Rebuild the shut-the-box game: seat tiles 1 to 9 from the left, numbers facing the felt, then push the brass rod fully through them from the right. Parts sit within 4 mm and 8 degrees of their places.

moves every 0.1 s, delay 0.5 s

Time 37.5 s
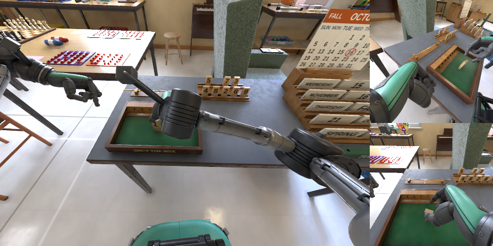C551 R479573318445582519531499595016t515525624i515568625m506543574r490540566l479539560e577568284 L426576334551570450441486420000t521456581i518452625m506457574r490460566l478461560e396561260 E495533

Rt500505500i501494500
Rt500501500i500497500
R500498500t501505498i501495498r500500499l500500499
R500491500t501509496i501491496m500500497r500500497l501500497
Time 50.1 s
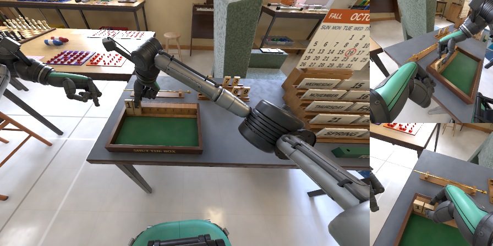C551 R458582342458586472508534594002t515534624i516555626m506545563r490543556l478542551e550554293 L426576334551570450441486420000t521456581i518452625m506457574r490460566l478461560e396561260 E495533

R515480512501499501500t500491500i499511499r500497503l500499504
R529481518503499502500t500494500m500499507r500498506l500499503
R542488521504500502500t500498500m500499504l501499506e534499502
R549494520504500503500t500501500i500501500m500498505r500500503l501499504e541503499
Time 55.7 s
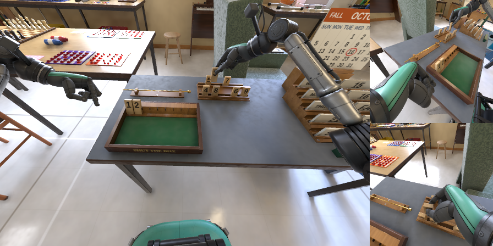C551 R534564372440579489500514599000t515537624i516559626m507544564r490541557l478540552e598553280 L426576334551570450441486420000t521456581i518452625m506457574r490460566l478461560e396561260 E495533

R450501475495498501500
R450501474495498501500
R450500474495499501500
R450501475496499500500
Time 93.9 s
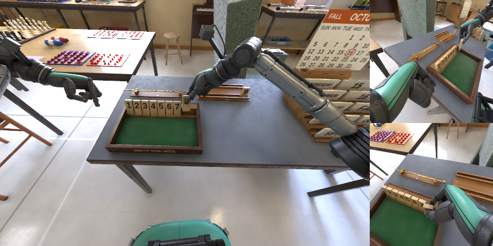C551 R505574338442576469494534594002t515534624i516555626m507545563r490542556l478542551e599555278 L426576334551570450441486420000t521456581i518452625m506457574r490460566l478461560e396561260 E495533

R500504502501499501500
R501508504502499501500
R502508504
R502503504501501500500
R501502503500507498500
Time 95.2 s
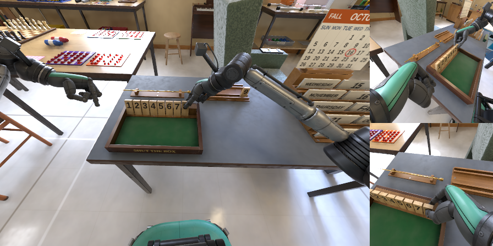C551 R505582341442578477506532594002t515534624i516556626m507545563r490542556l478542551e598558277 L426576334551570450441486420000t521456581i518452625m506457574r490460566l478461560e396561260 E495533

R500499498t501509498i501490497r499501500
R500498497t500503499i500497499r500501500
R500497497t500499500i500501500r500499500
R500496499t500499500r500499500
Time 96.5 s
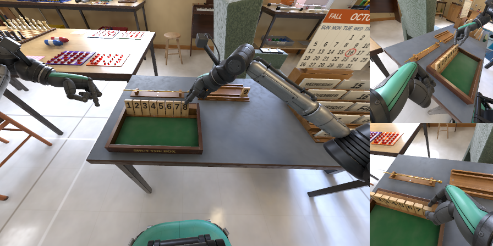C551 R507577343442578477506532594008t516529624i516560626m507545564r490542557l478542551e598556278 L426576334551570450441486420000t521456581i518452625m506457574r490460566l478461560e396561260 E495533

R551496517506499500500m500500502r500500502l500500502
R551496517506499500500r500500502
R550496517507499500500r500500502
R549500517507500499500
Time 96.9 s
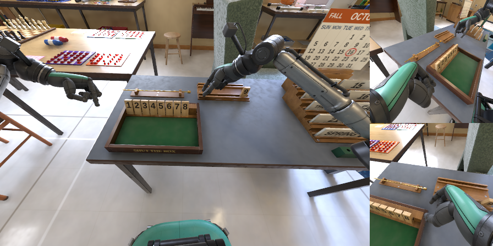C551 R525572350442579483505525597017t515525624i515569625m506543571r490540562l479539557e607552272 L426576334551570450441486420000t521456581i518452625m506457574r490460566l478461560e396561260 E495533

R548502516507500499500
R544506515506500500500
R540507513505500500500
R531508510504500500500
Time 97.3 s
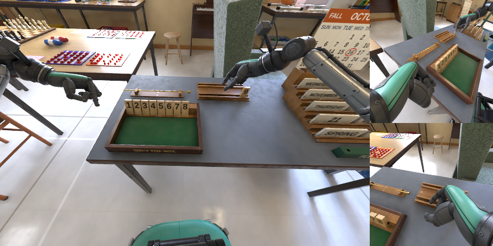C551 R546571358442581489504516599016t515525624i515569625m506543573r490540565l479539559e614550266 L426576334551570450441486420000t521456581i518452625m506457574r490460566l478461560e396561260 E495533

R521505507503500500500e501498499
R510503503
hold
hold
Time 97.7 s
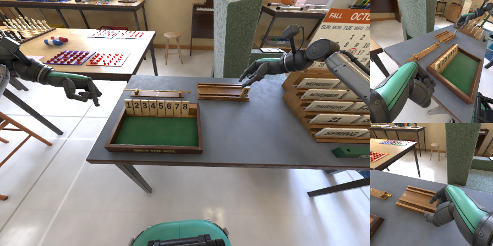C551 R566571365442582497503506600016t515525624i515569625m506543574r490540566l479539559e617549262 L426576334551570450441486420000t521456581i518452625m506457574r490460566l478461560e396561260 E495533

hold
hold
hold
R499509501
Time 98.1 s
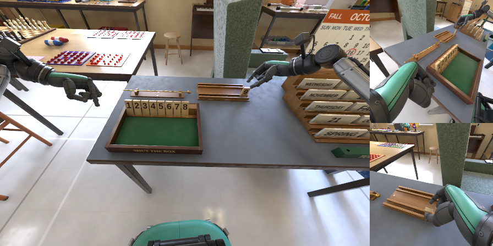C551 R576574368442582500503502600016t515525624i515569625m506543574r490540566l479539559e617549261 L426576334551570450441486420000t521456581i518452625m506457574r490460566l478461560e396561260 E495533

R499518502t500503500i500497500
R499523502500499499500t500505500i500495500
R499519502t500505500i500495500
R499512500t500505500i500495500
Rt500504500i500495500
Rt500505500i501494500
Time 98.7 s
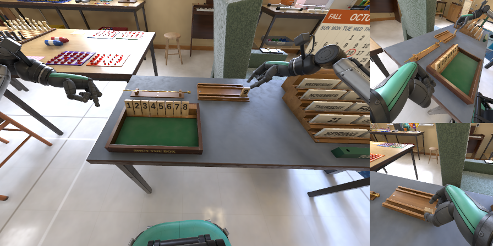C551 R576575368442582500503502600016t515525624i515569625m506543574r490540566l479539559e617550261 L426576334551570450441486420000t521456581i518452625m506457574r490460566l478461560e396562260 E495533

Rt500505500i501494500
Rt500505500i501494500
R500498500t500503499i500496499
R500490500t501507497i501492497m500500498r500500498l500500499
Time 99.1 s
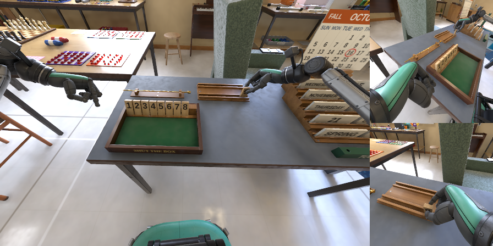C551 R575583369443582500502502600008t515531625i515563626m506543574r490540566l479539559e616553261 L426576334551570450441486420000t521456581i518452625m506457574r490460566l478461560e396562260 E495533

R500479500t501512495i502489495m500500497r500500497l501500497
R500463500m500500497r500500497
R497454498499500500500t501512496i502489496m500500497r500500497l501501497
R483460491497499500500i501488496m500500497r500500497
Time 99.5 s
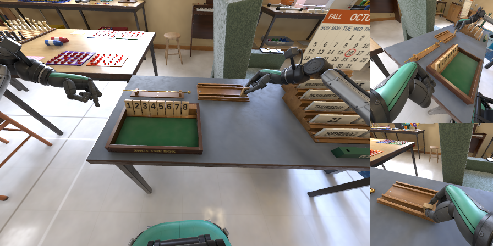C551 R575583369443582500502502600002t515534625i516559626m506543574r490540566l479539559e616552261 L426576334551570450441486420000t521456581i518452625m506457574r490460566l478461560e396561260 E495533

R465476483495499501500t501511497m500500497r500500497l500500498
R453491478493498500500m500500497r500500497l500500498e500496503
R448497477492498500500e498498505
R447501476492498501500m500500497r500501497l500501498
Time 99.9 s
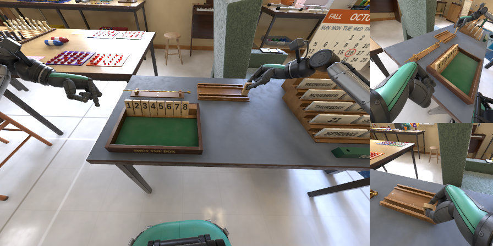C551 R575576369443582500502502600000t515535624i517557625m506543571r490540563l479539557e616550262 L426576334551570450441486420000t521456581i518452625m506457574r490460566l478461560e396562260 E495533

R446501475492498501500
R447501475492498501500
R447501475492498500500m500501498r499501499l500501499
R447501476492497500500
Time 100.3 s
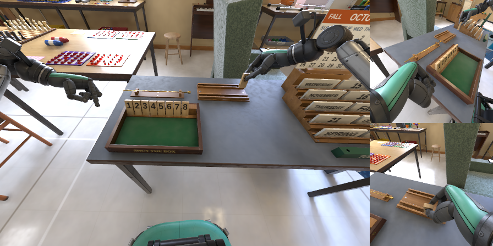C551 R566564364442582495502507600000t515535624i516557625m506543568r490540560l479540555e616547264 L426576334551570450441486420000t521456581i518452625m506457574r490460566l478461560e396562260 E495533

R447502476492497501500
R448504476492498501500r500501499l500500499e481503517
R453508477493498501500
R470518484495499500500
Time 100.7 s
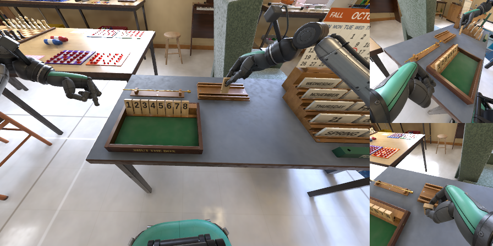C551 R541564353442580483499519598000t515535624i516557625m506544565r490541557l479541552e613548267 L426576334551570450441486420000t521456581i518452625m506457574r490460566l478461560e396561260 E495533

R487528491
R499528497499500500500
R503522499
R503512499
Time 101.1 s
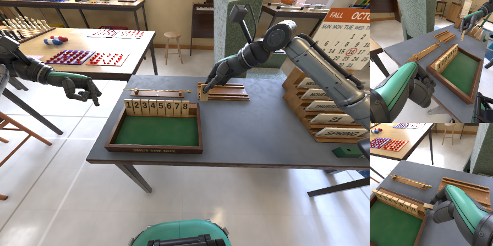C551 R522565344443578474495529596001t515535624i516557625m506545563r490542557l478542552e606550274 L426576334551570450441486420000t521456581i518452625m506457574r490460566l478461560e396561259 E495533

R501504499
hold
R500500500
hold
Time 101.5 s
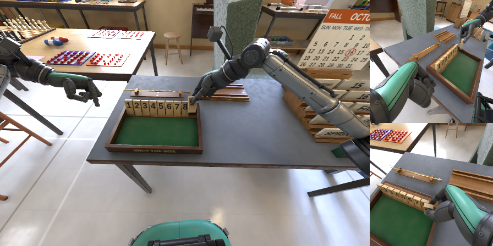C551 R511573338443576469494535594001t515535624i516557625m506545563r490542556l478541551e603554276 L426576334551570450441486420000t521456581i518452625m506457574r490460566l478461560e396561260 E495533

hold
R501503502503500501500
R503507503505499502500
R503507503504499502500
R502504503
R501502503
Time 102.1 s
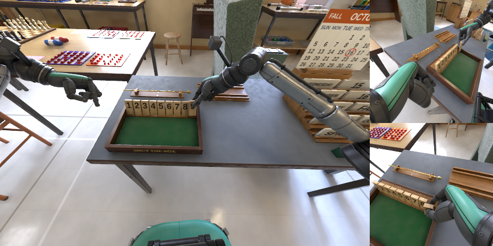C551 R512578338443576468494535594001t515535624i516557625m506545563r490542556l478541551e604555274 L426576334551570450441486420000t521456581i518452625m506457574r490460566l478461560e396561260 E495533

R501501503500502500500
R501501503500508498500
R500502502500513496500
R499502501500510496500
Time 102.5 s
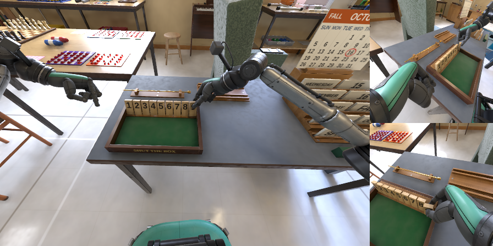C551 R513580339442576471493531595001t515535624i516557625m506545563r490542556l478541551e605556273 L426576334551570450441486420000t521456581i518452625m506457574r490460566l478461560e396561260 E495533

R499503500499505498500
hold
R500501500500500500500
hold
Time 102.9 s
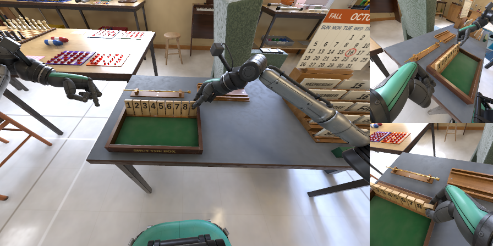C551 R513581340441576474497530595001t515535624i516557625m506545563r490542556l478541551e605556273 L426576334551570450441486420000t521456581i518452625m506457574r490460566l478461560e396561260 E495533

hold
hold
hold
R500501500
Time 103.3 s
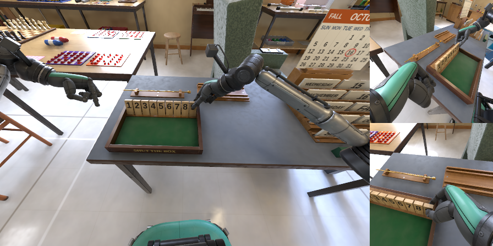C551 R513582341441578479507531595001t515535624i516557625m506545563r490542556l478541551e604557273 L426576334551570450441486420000t521456581i518452625m506457574r490460566l478461560e396561260 E495533

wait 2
R500500499t501509497i501492497
Rt500503499i500497499
R500498499t500499500i500501500
R500496500t500498500i500501500
R500492501t500498500i500501500
R500488503t500498500i500502500
R500482504t500495500i499506500m500500502r500499501l500499501
R500479505t500493500i499509500m500499505r500497503
R500481505m500499504r500499506l501498505
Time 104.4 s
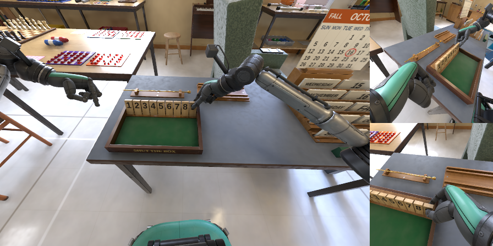C551 R513582340441578479507531595002t515535624i516558626m506545563r490542556l478541551e604557273 L426576334551570450441486420000t521456581i518452625m506457574r490460566l478461560e396561260 E495533

R500486504m500498505r500499505l501499504
Rm500498504
Rm500499504r500500502l500500502
Rr500500502
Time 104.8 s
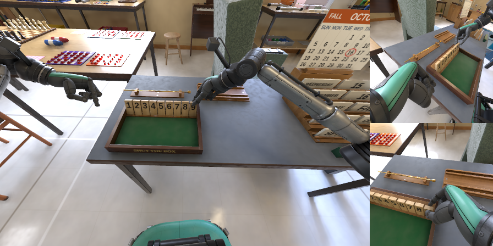C551 R513578342441578479507531595007t515531624i516561626m506545564r490542556l478541551e603555275 L426576334551570450441486420000t521456581i518452625m506457574r490460566l478461560e396561260 E495533

Rm500501502r500500502l500500502
R500499500r500500502
Rt500496501i500505501
Rt500485502i500517502l501500501
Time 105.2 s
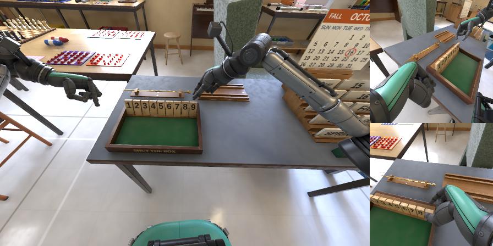C551 R513572343442578479507531595015t515526624i515568626m506542570r490540562l478540555e602553277 L426576334551570450441486420000t521456581i518452625m506457574r490460566l478461560e396561260 E495533

Rt500473501i500529500m500501501
Rt500470498i500529497r500500501
Rt500477497i500519496l500500501
hold
hold
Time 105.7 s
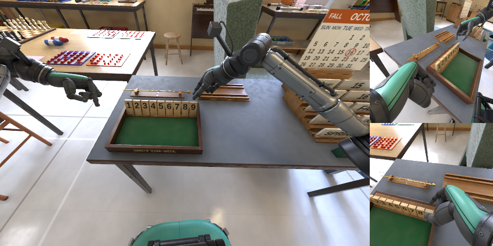C551 R513572343442578479507531595016t515525624i515569626m507543573r490540565l478539558e602553277 L426576334551570450441486420000t521456581i518452625m506457574r490460566l478461560e396561260 E495533

hold
R497500502500500499500t500506501i500497501
R494499505501499497500t500512502i500492502e494495507
R489499508502499495500t500514500i500489501
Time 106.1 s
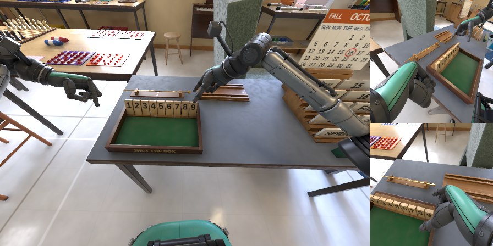C551 R513572343442578479507531595066t515492624i515603625m507544574r490540566l479539559e602553277 L426576334551570450441486420000t521456581i518452625m506457574r490460566l478461560e396561260 E495533

R486499511503498493500t500512495i500487499
R481499514504498491500t500510490i500489493
R478498517505498489500t501512484i500488486
R476498518506498489500t501510487i501489485
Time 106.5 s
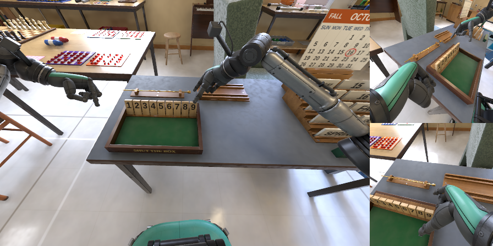C551 R513572344442579479507531595070t515489623i515605624m507544574r490540566l479539559e602553277 L426576334551570450441486420000t521456581i518452625m506457574r490460566l478461560e396561260 E495533

R476498518506497489500t501512492i502490490
R477499518506497489500t501509497i502490496
R477499518505498488500t500501499i500499498
R476499518505498489500t500498500i500498500
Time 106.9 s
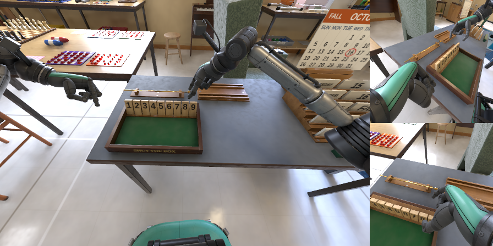C551 R507572348450584481507526596044t515507620i515588623m507544574r490540566l479539559e595551283 L426576334551570450441486420000t521456581i518452625m506457574r490460566l478461560e396561260 E495533

R476499518506498489500t500501500i500497500
R477502518506498489500
R477505517505497489500t500504500
R479510516505498490500t500502499i500498499
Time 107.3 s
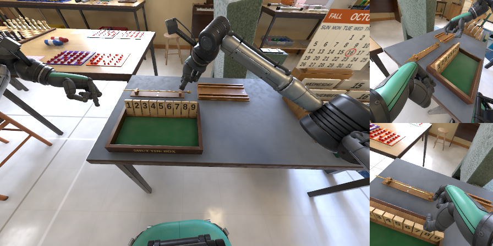C551 R498572356465593486507518598023t517521607i517574608m507544574r490540566l479539559e581547291 L426576334551570450441486420000t521456581i518452625m506457574r490460566l478461560e396561260 E495533

R482514514505498492500t500501500i500500501
R486518511504499494500i500498500
R489520508503499495500i500501500
R491520507503499496500
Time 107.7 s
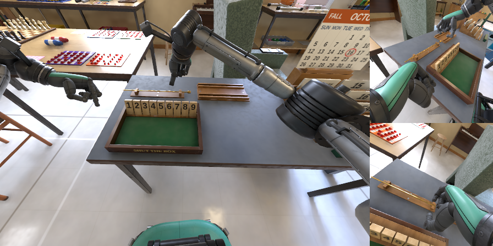C551 R489572364481598492506510599020t517522607i517570608m507544574r490540566l479539559e566542296 L426576334551570450441486420000t521456581i518452625m506457574r490460566l478461560e396561260 E495533

R493519506502499496500i500501500
R494516504e489501499
R496511502501500498500
R499505501
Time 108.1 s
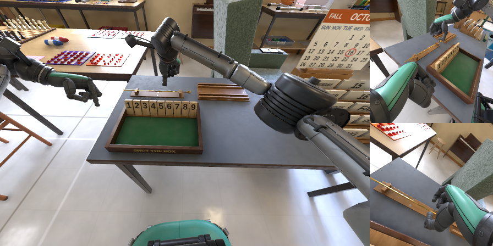C551 R482577370493600497504504600017t517524606i517569608m507544574r490540566l479539559e554540296 L426576334551570450441486420000t521456581i518452625m506457574r490460566l478461560e396561260 E495533

R500501500
hold
R500499500
R499501500t500503500i500497500
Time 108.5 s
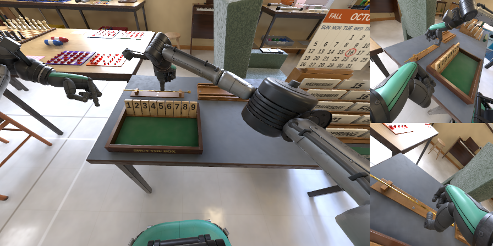C551 R479585373499600499502501600018t517524607i517569608m507544574r490540566l479539559e547542296 L426576334551570450441486420000t521456581i518452625m506457574r490460566l478461560e396561260 E495533

R499507501t501505500i501495500
R499514501
R500517501i501496500
R500515500t500502500
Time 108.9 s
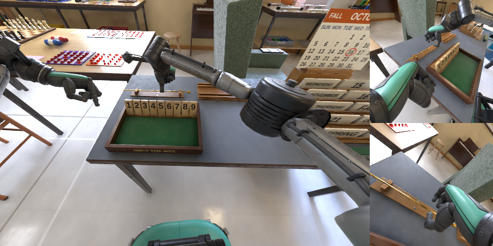C551 R479587373500600500502500600018t517524607i517569608m507544574r490540566l479539559e547542296 L426576334551570450441486420000t521456581i518452625m506457574r490460566l478461560e396561260 E495533

R500509500t500502500i500498500
Rt500499499
Rt500503498i500495498m500500498r500500498l500500499
Rt500504500i500497500m499500500r500500501l500500501
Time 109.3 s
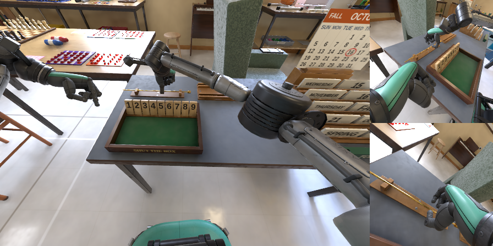C551 R479589374500600500502500600012t517528607i518565608m507544574r490540566l479539559e546543295 L426576334551570450441486420000t521456581i518452625m506457574r490460566l478461560e396561260 E495533

Ri500496501m500500501r500500501l500500501
Rt500503501i500496501r500500501
Rt500503500i501495500m500500501
Ri501495500
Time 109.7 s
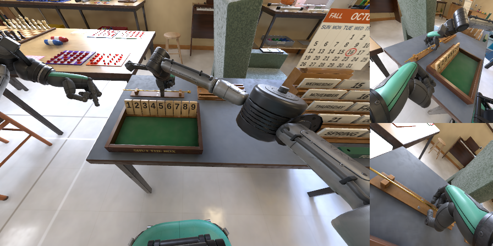C551 R478594374500600500502500600008t517530606i518562608m507544574r490540566l479539559e545545295 L426576334551570450441486420000t521456581i518452625m506457574r490460566l478461560e396561260 E495533

Rt500503500i501495500
Rt500503500
Rt500501498i500497498
Rt501507495i501492494m500500497r500500497l501500498
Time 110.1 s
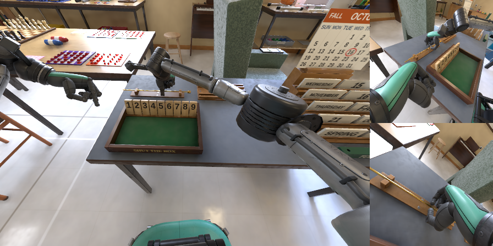C551 R479594374500600500502500600001t517534607i518557608m507543574r490540566l478539560e545545295 L426576334551570450441486420000t521456581i518452625m506457574r490460566l478461560e396561260 E495533

Rt502513491i503487490
Rt502515491i503487490m500500497r500500497l501500497
Rt502513493i503487492m500500497r500500497
Rt501510496i502490495m500500497r500500497l500500498
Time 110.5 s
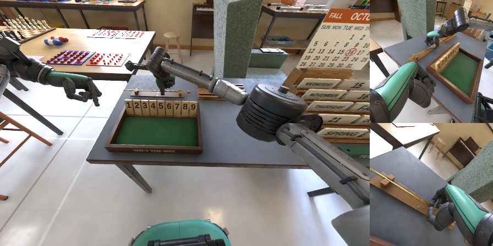C551 R479594374500600500502500600000t517537607i519553609m506543574r490540566l478539560e545545295 L426576334551570450441486420000t521456581i518452625m506457574r490460566l478461560e396561260 E495533

Rt501507497i502493496m500500497r500500497l500500498
Rt501504499i501496498m500500497r500501498l500500498
R500499500t500502499i500497498m500500499l500501499 L501501500
R500495500m500500501r500501501l500501500 L504506502
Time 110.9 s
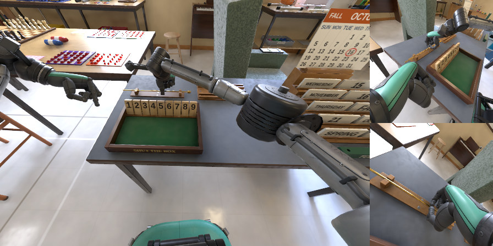C551 R479594374500600500502500600000t518538604i519551607m506543571r490540563l479539557e545545295 L426576334551570450441486420000t521456581i518452625m506457574r490460566l478461560e396561260 E495533

R500489500t500502499m500500502l500500501 L508513504
R500480499m500500502r500500502 L512518505499500501500
R501474499t501503499i501496498 L513521505
R504464499m500500501l501500501 L514522506
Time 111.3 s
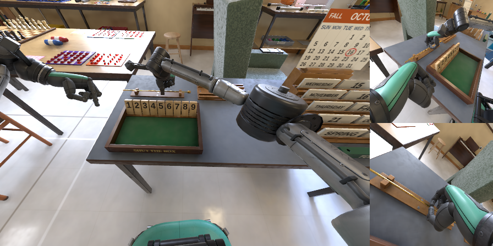C551 R479594374500600500502500600000t518538605i520551607m506543567r490540560l479539555e545545295 L426576334551570450441486420000t521456581i518452625m506457574r490460566l478461560e396561260 E495533

R510460497e513482504 L514522506
R524467492 L514518505500500501500
R539481487500500501500 L514514503
R549493485 L513508502
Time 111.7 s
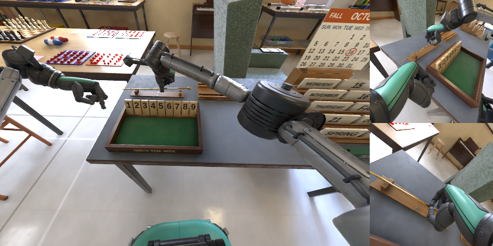C551 R479588373500600500502500600000t518537606i519551608m506543569r490541562l478540555e546543295 L430582335550570450441485421000t521456581i518452625m506457574r490460566l478461560e398563260 E495533

R552498484 L510503501
R552500484e555505489 L506499500
R552501483500499501500e554504485 L502499499
R552502483e552504481
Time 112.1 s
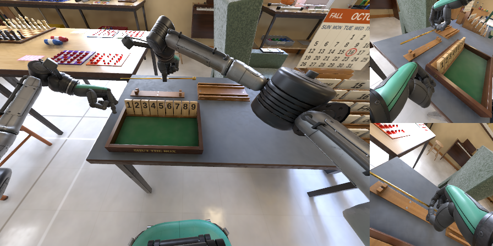C551 R483576372500600500502500600000t518537606i520551608m506543569r490541562l479540556e552537297 L435589338550570449441485421000t521456581i518452625m506457574r490460566l478461560e401566261 E495533

R552502483e548504478
R552501484e545502476
R552501484499500501500e544500472
R552501484e542499469
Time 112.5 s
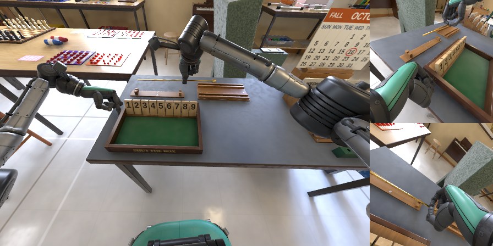C551 R506574365499600501502499600000t518537606i520551608m506543569r490541562l479540556e575540294 L439592338550571449441484421000t521456581i518452625m506457574r490460566l478461560e403567262 E495533

R552500484499499501500e539497467
R552501484e537495465
R552501484
R551501484500500501500
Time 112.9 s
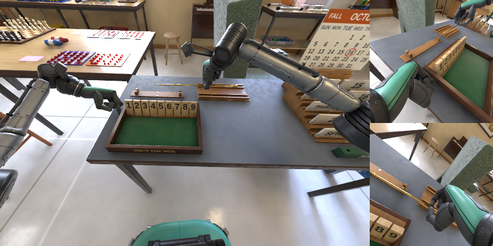C551 R524574359497600501502499600000t518537606i520551608m506543569r490541562l479540556e595542285 L439592338550570449441485421000t521456581i518452625m506457574r490460566l478461560e402568261 E495533

R549502483
R543508482
R535515482
R524520484499499500500
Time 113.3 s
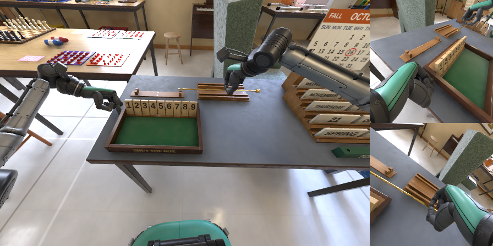C551 R545575352496600500501500600000t518537606i520551608m506543570r490541562l479540556e611541272 L439592338550570449441485421000t521456581i518452625m506457574r490460566l478461560e402568262 E495533

R515522485
R509523486
R506522487
R505519490
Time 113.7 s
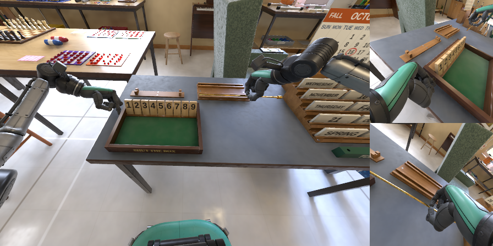C551 R567577345495600501501499600000t518537606i520551608m506543570r490541562l479540556e623537255 L438591338550571450441485421000t521456581i518452625m506457574r490460566l478461560e402567262 E495533

R503516492
R502510495
hold
hold
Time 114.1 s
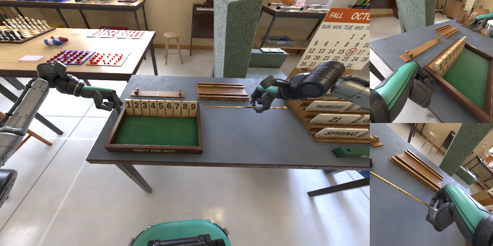C551 R573585339495600500500500600000t518537606i520551608m506543570r490541562l479540556e627535245 L439591338550570449441485421000t521456581i518452625m506457574r490460566l478461560e402567261 E495533

hold
hold
R496500500500502500500 L501500500
R492501501500503499500 L502500500
